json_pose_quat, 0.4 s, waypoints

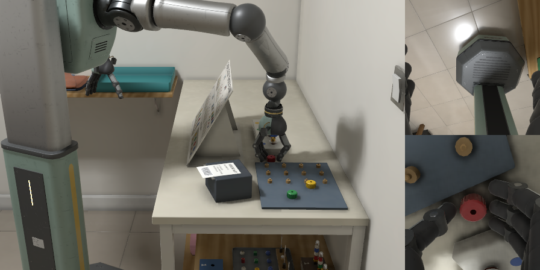R 329 -596 21, 0 0 -100, -5 100 0, 35, tips 0 -27 145, 23 26 147, 0 26 146, -23 25 146. L 453 171 112, 0 0 -100, 0 -100 0, 126, tips 0 76 145, 23 -74 147, 0 -74 147, -23 -74 147. Base. Camera -1170 -1075 721, 83 41 -37, 44 -90 -1
{"right": {"position": [0.329, -0.596, 0.021], "rotation": [0.001, 0.027, -1.000, -0.001], "gripper": 0.035, "thumb": [0.000, -0.027, 0.145], "index": [0.023, 0.026, 0.147], "middle": [0.000, 0.026, 0.146], "ring": [-0.023, 0.025, 0.146]}, "left": {"position": [0.453, 0.171, 0.112], "rotation": [0.000, -1.000, 0.000, 0.001], "gripper": 0.126, "thumb": [0.000, 0.076, 0.145], "index": [0.023, -0.074, 0.147], "middle": [0.000, -0.074, 0.147], "ring": [-0.023, -0.074, 0.147]}, "base": [0.000, 0.000, 0.000]}

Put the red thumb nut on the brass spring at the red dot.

{"right": {"position": [0.330, -0.595, 0.019], "rotation": [0.002, 0.027, -1.000, -0.001], "gripper": 0.026, "thumb": [0.000, -0.022, 0.145], "index": [0.023, 0.021, 0.147], "middle": [0.000, 0.022, 0.146], "ring": [-0.023, 0.021, 0.146]}, "left": {"position": [0.454, 0.170, 0.112]}}
